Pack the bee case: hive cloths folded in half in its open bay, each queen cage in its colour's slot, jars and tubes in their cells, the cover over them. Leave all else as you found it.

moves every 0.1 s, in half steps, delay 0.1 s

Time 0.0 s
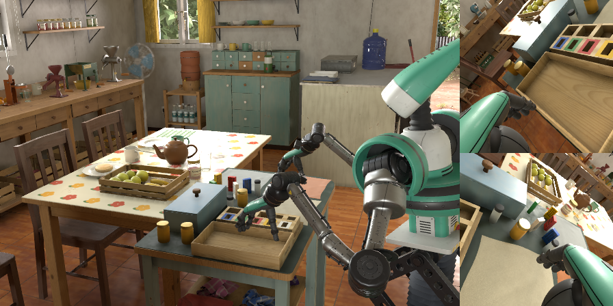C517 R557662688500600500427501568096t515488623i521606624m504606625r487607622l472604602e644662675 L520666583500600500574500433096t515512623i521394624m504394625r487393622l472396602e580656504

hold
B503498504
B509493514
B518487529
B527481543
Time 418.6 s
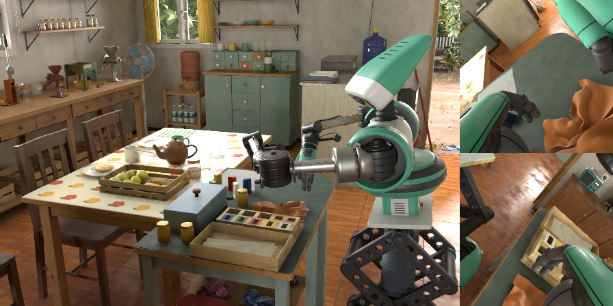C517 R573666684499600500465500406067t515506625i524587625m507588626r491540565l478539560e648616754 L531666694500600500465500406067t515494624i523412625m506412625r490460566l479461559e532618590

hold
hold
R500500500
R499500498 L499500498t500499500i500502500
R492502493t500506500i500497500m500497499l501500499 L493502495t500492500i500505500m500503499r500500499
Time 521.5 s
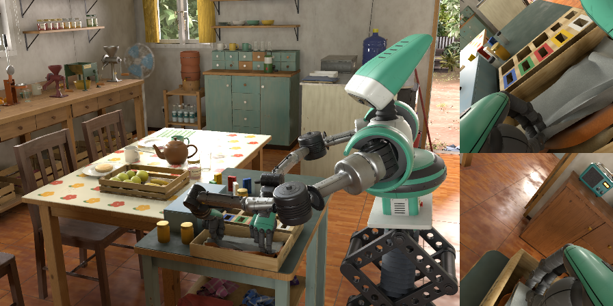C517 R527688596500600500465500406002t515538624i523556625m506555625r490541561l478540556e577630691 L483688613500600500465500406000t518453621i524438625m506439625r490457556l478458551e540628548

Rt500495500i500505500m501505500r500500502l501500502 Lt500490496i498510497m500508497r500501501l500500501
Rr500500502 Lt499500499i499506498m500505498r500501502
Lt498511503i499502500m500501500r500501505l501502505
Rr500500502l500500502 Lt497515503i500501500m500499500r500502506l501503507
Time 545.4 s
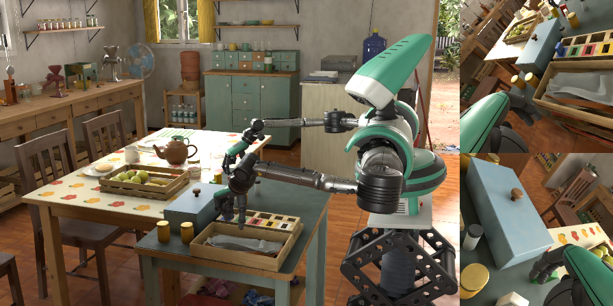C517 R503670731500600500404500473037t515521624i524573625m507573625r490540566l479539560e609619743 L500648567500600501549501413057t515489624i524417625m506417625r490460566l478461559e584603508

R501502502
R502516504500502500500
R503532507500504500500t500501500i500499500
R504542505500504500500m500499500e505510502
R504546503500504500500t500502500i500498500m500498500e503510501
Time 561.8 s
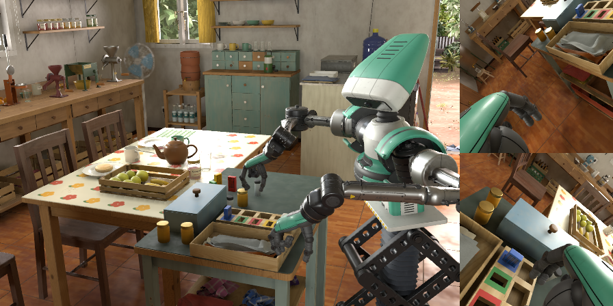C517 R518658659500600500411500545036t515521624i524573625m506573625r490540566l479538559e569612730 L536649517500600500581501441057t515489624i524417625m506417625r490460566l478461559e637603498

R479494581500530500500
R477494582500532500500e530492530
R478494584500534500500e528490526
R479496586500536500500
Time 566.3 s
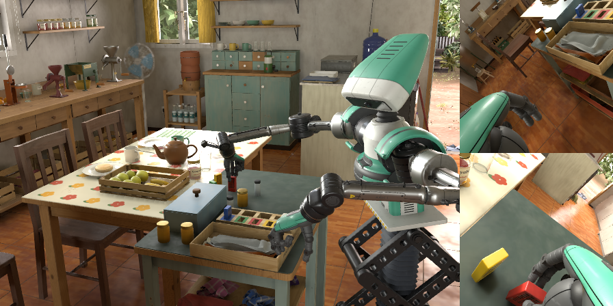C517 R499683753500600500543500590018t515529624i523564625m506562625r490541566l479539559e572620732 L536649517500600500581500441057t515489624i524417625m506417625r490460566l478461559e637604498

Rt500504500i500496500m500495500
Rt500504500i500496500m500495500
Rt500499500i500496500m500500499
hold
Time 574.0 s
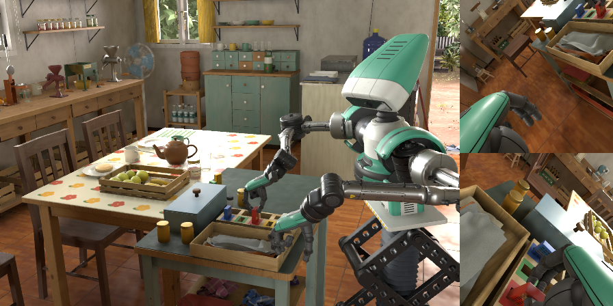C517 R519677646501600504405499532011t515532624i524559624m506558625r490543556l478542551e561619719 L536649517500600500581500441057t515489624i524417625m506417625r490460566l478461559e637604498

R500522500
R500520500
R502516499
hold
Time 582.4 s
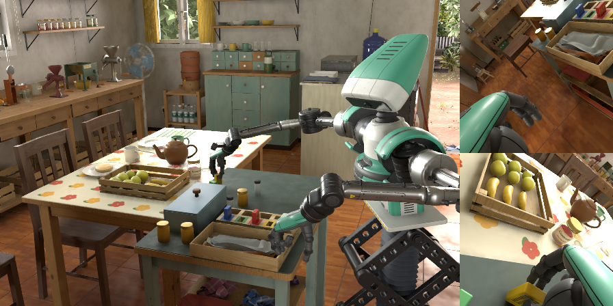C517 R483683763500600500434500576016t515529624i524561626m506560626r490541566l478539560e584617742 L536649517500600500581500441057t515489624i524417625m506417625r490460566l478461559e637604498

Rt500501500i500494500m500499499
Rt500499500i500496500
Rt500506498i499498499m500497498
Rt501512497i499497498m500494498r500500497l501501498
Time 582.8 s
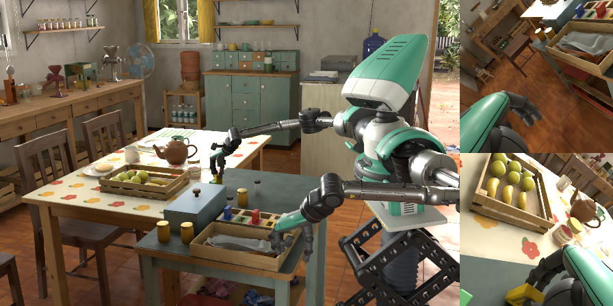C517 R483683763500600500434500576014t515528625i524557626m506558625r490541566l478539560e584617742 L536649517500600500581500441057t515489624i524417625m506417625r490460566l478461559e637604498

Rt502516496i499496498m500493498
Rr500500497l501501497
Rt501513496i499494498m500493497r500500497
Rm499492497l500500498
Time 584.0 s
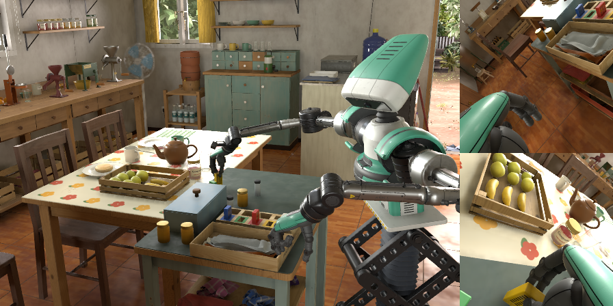C517 R483681763500600500435500576011t515531624i524558626m506557626r490542557l478541552e584617742 L536649517500600500581500441057t515489624i524417625m506417625r490460566l478461559e637604498

R502462499
R505456497
R512442497e512476510
R519434493
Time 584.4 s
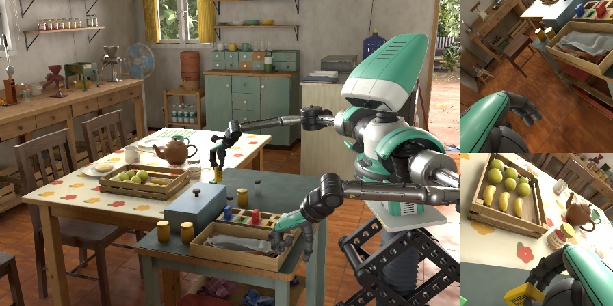C517 R484671762500600500435500576011t515531624i524558626m506557626r490542556l478542551e586614744 L536649517500600500581500441057t515489624i524417625m506417625r490460566l478461559e637604498

R524440486500498500500
R528456480500496500500
R533468466499492498500
R536478451499490498500
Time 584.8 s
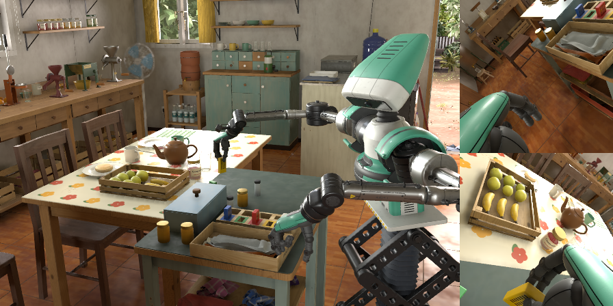C517 R490661758500600500432499574011t515531624i524558626m506557626r490542556l478542551e592611747 L536649517500600500581500441057t515489624i524417625m506417625r490460566l478461559e637603498

R544484434500488500500
R551486422500488500500
R557488410499486498500
R559490402499486498500
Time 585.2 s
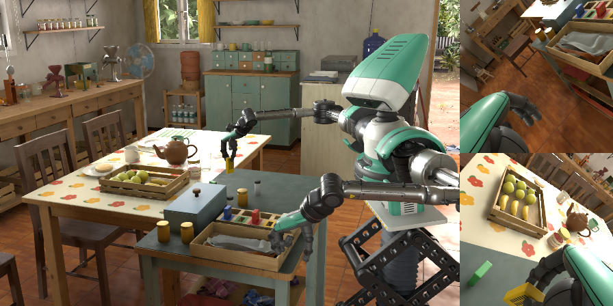C517 R499658742499600501426499567011t515531624i524558626m506557626r490542556l478542551e600610750 L536649517500600500581500441057t515489624i524417625m506417625r490460566l478461559e637603498

R559494398499488498500
R558496399499488498500t500512497m500492496r499501500
R551498404497488499500
R548500406497488499500
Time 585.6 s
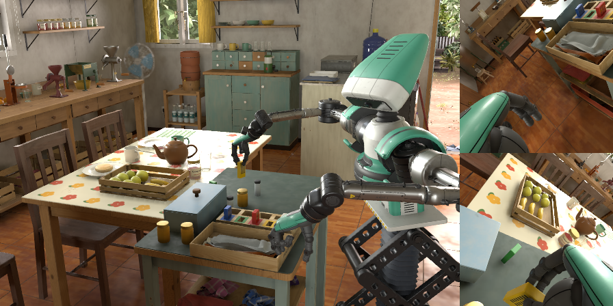C517 R511657722499600501421499561011t515531624i524558625m506557625r490543556l478542551e605610752 L536649517500600500581500441057t515489624i524417625m506417625r490460566l478461559e637603498

R544502403499488498500
R542502399499490498500
R541502396500490500500e463496489
R540504394500490500500
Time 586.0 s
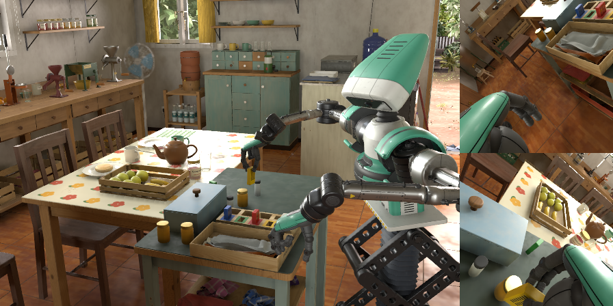C517 R520658701499600500416499555011t515531624i524558625m506557625r490543556l478542551e600610750 L536649517500600500581500441057t515489624i524417625m506417625r490460566l478461559e637603498

R537504393499490498500
R535506394499490498500
R531506398499490498500
R528506402500492500500e425502456
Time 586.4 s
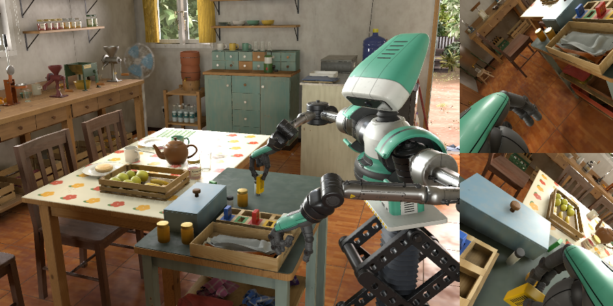C517 R527659680500600500413500549011t515531624i524558625m506557625r490543556l478542551e587611744 L536649517500600500581500441057t515489624i524417625m506417625r490460566l478461559e637603498

R524506406500492500500e425500452
R520506413500490500500e433502448
R517506421499490498500
R513506429497492499500
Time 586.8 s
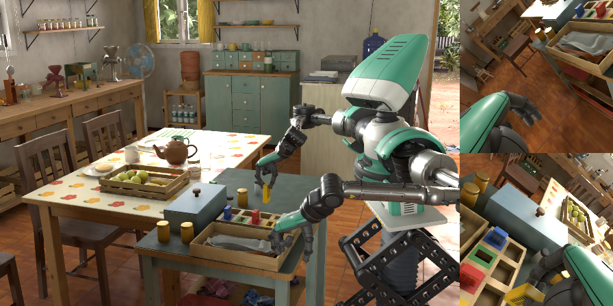C517 R531660661500600501410499543011t515531624i524558625m506557625r490543556l478542551e573612734 L536648517500600500581501441057t515489624i524417625m506417625r490460566l478461559e637603498

R509510440497494499500
R504510449500494500500
R502512454
R501514457
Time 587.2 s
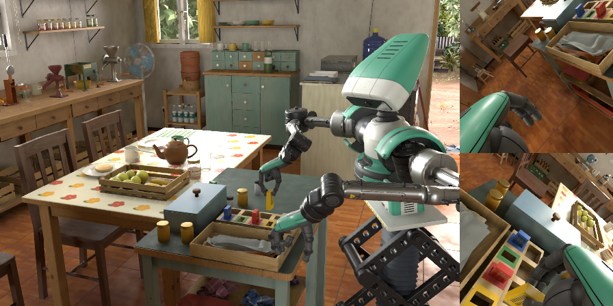C517 R533662650500600500408500539011t515531624i524558625m506557625r490543556l478542551e565614725 L536649517500600500581500441057t515489624i524417625m506417625r490460566l478461559e637603498

R500518462
R498518468498498501500e482504471
R498518472
R496516478
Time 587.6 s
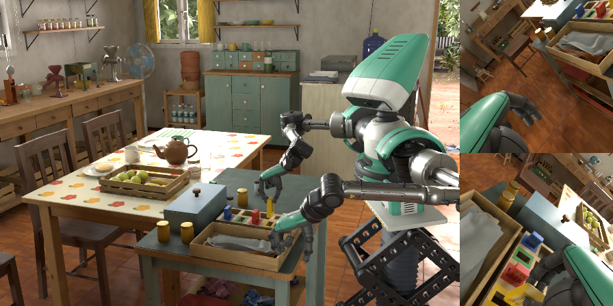C517 R532666643500600500408500539011t515531624i524558625m506557625r490543556l478542551e560615719 L536649517500600500581500441057t515489624i524417625m506417625r490460566l478461559e637604498

R498512486
hold
hold
hold
R498504501504496500500
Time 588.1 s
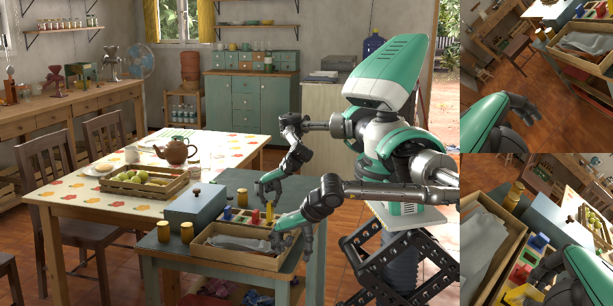C517 R532668641500600500408500539011t515531624i524558625m506557625r490543556l478542551e560616717 L536649517500600500581500441057t515489624i524417625m506417625r490460566l478461559e637604498

R498508501506494499500
R500510500506494499500
R500510500504496500500
R500512500504498500500
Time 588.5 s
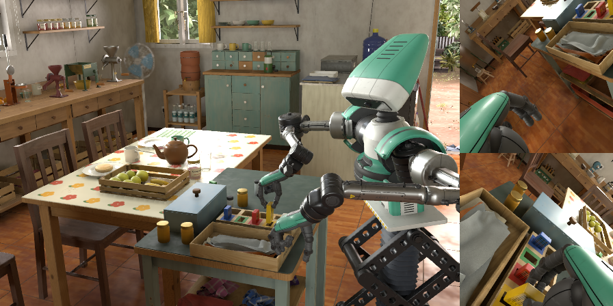C517 R532670641500600504406499535011t515531624i524558625m506557625r490543556l478542551e559617716 L536649517500600500581500441057t515489624i524417625m506417625r490460566l478461559e637604498

R500512500
R502512499
R502510499
R500508500
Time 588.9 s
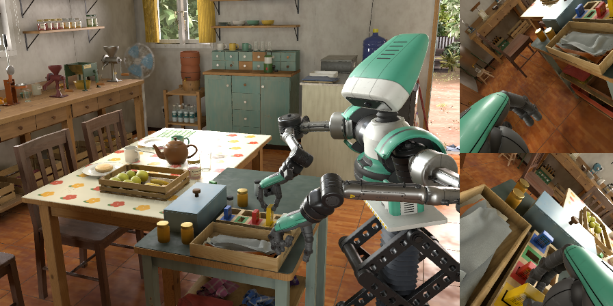C517 R532672641500600505406498535011t515531624i524558625m506557625r490543556l478542551e559618715 L536649517500600500581500441057t515489624i524417625m506417625r490460566l478461559e637604498

R500506500
R500504500
hold
hold
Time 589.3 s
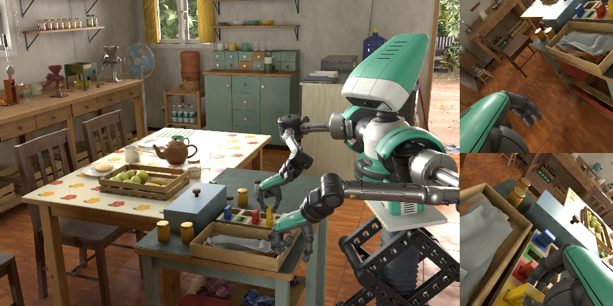C517 R532673641500600505406498535011t515531624i524558625m506557625r490543556l478542551e559618715 L536649517500600500581500441057t515489624i524417625m506417625r490460566l478461559e637604498

Ri499495498m500491495
R500500500
R500508500
R500518500
R501524502
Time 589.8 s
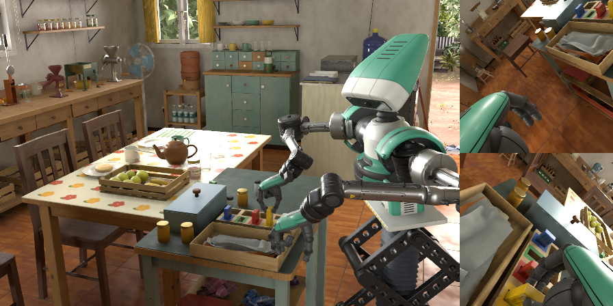C517 R532674641500600505406498535011t515530625i524557625m507556625r490543556l478542551e559619715 L536649517500600500581500441057t515489624i524417625m506417625r490460566l478461559e637604498

R501524502
R500524500
R500522500i499497499m499492496
R500516500
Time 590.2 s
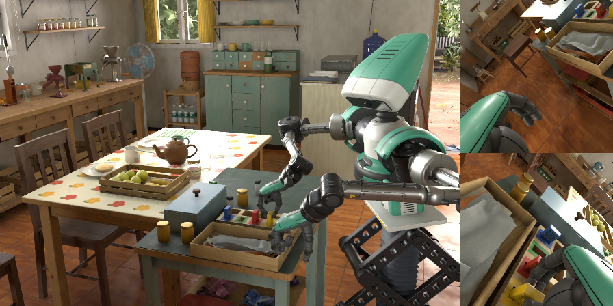C517 R531679641500600505406498535011t515530625i524557625m507556624r490543556l478542551e559621715 L536648517500600500581501441057t515489624i524417625m506417625r490460566l478461559e637603498

Re500498500
hold
hold
hold
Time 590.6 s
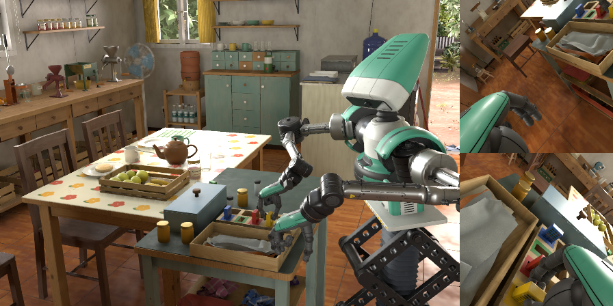C517 R531680641500600505406498535011t515530625i523557625m507556624r490543556l478542551e559621715 L536649517500600500581500441057t515489624i524417625m506417625r490460566l478461559e637603498

hold
Rt501510497i500497499m499495498
Rt500503499i500499500m500498499
Rt500499500i500501500m500501500
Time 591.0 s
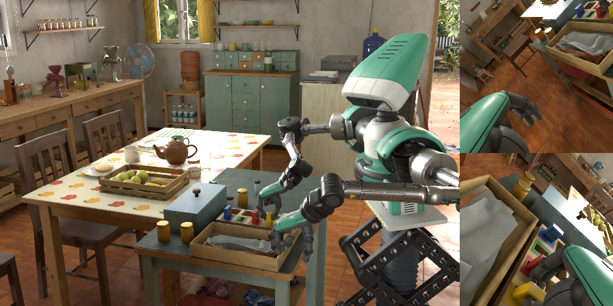C517 R531680641500600505406498535012t515530625i524557625m507556624r490543556l478542551e559621715 L536649517500600500581500441057t515489624i524417625m506417625r490460566l478461559e637603498

Rt500499500i500502500m500501500
Rt500498500i500502500m500502500
Rt500498500i500503500m500502500
Rt500497500i500503500m500503500
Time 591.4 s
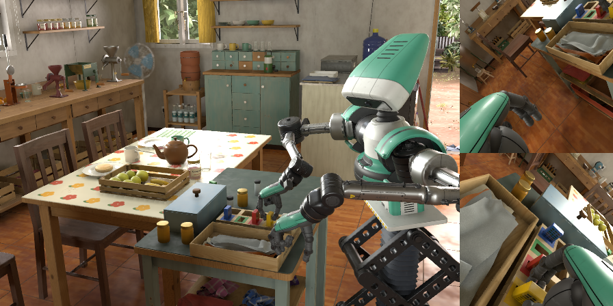C517 R532681641500600505406498535016t515528625i524559625m507558624r490543556l478542551e559621715 L536649517500600500581500441057t515489624i524417625m506417625r490460566l478461559e637603498

Rt500499500i500504500m500504500r500499501l500499501
Rt500501500m500505500r500500503
Rt500502500i500502500m499504501r500498506l500499503
Rt501500500i500503500m499505501r500499504l501498506
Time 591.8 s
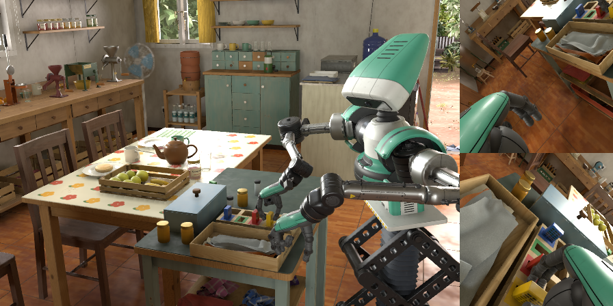C517 R532681641500600505406498535021t515527625i524564625m507563624r490542558l478541552e559621715 L536649517500600500581500441057t515489624i524417625m506417625r490460566l478461559e637603498

Rt500498500i500504500m499504501r501497504
Rt500498500m500503500r500498504l500500503
Rr500499503l500500502
Rr500500502
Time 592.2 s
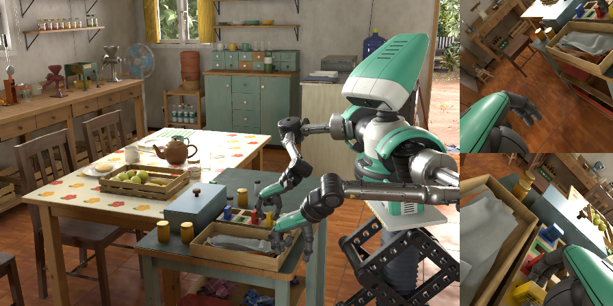C517 R532681641500600505406498535026t515526625i524567625m506567625r490539564l478540558e559621715 L536649517500600500581500441057t515489624i524417625m506417625r490460566l478461559e637603498

Rr500501501
Rr500501501l501500501
hold
Rr500500501
R502496499
R502486499
R500474500
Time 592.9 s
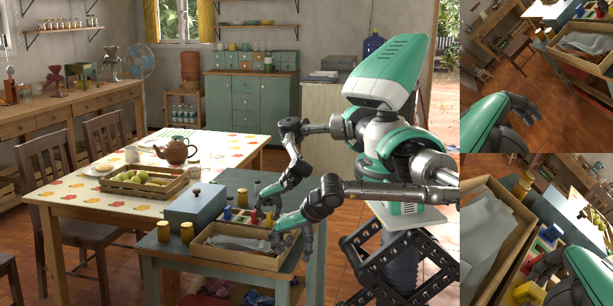C517 R532680641500600505406498535027t515526625i524568625m506568625r490540566l479540560e559621715 L536649517500600500581500441057t515489624i524417625m506417625r490460566l478461559e637603498

R501464502
R500456504498498501500t500498500i500502500m500502500
R497446521496494500500
R490438545496492500500t500498500i500502500m500503500
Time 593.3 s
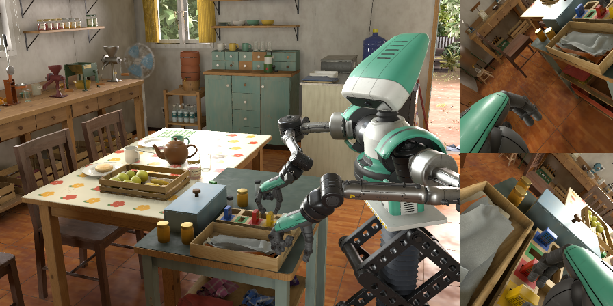C517 R532672642500600504406498534029t515525625i524568625m506568625r490540566l479540560e560617718 L536649517500600500581500441057t515489624i524417625m506417625r490460566l478461559e637603498

R485444565495488498500t500498500i500502500e552464579
R481458576495484498500i500502500m500502500e568470589
R477472582497480499500e580480588
R477484585500476500500t500499500e588488580
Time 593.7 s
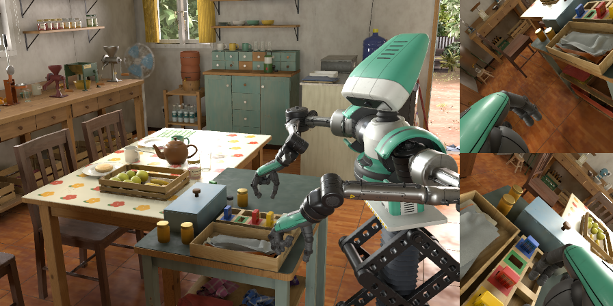C517 R528662655500600500403500525033t515523625i524571625m506571625r490540566l479540560e573611735 L536649517500600500581501441057t515489624i524417625m506417625r490460566l478461559e637604498

R472488589500474500500
R470492594500474500500t500499500i500501500m500501500
R466492599500474500500
R462494601500472500500t500499500
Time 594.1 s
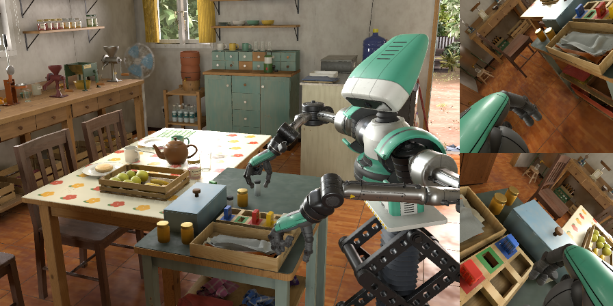C517 R522660674500600500400500507035t515522625i524572625m507572625r490540566l479540560e593610748 L536649517500600500581501441057t515489624i524417625m506417625r490460566l478461559e637604498

R458494601500472500500
R455494600500472500500t500499500i500501500m500501500
R452496594500474500500
R448500590501472502500
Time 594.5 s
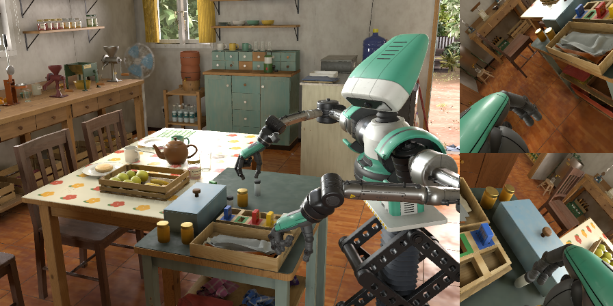C517 R514659694500600500401500487036t515521624i524573625m507573625r490540566l479540560e605610752 L536648517500600500581501441057t515489624i524417625m506417625r490460566l478461559e637604498

R443500585501470502500
R438500583500468500500
R434504583500468500500
R431508582501468502500e453498485
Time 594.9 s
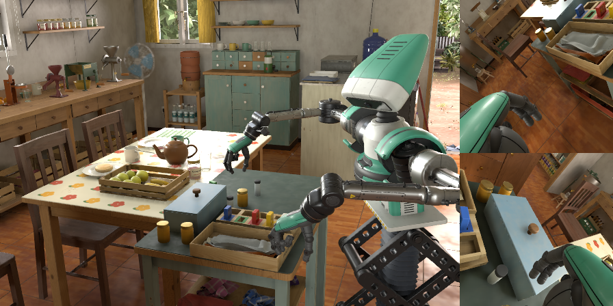C517 R502659712500600499406500467037t515521624i524573625m507573625r490540566l479540560e602610751 L536648517500600500581501441057t515489624i524417625m506417625r490460566l478461559e637604498

R433510581501468502500
R435510576501468502500
R441516566502468499500
R447518557503472501500
